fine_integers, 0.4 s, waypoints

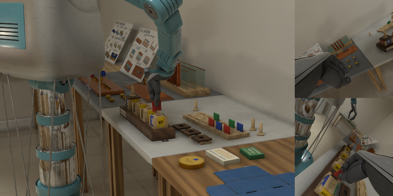R 216 -313 122, 3 4 -100, 53 85 5, 0, tips 15 40 124, 21 55 126, 4 56 125. L 338 285 217, 0 -15 -99, -94 34 -5, 12, tips 15 -33 124, 21 -60 126, 4 -61 125. Base. Camera -1142 -1380 553, 75 61 -23, 63 -78 -3
21570,-31332,12227,8590,29982,705,40,1465,3989,12424,2053,5492,12553,446,5566,12505,33767,28497,21726,17445,-25011,1926,1234,1522,-3319,12420,2127,-6044,12559,442,-6062,12504,0,0,0

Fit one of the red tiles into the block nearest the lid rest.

21410,-31227,12173,8559,30070,711,0,1587,5034,12046,2029,4781,12286,385,5237,12381,33764,28513,21742,17447,-25013,1923,1192,1528,-3266,12420,2127,-6114,12561,444,-6069,12501,-1,-11,-6
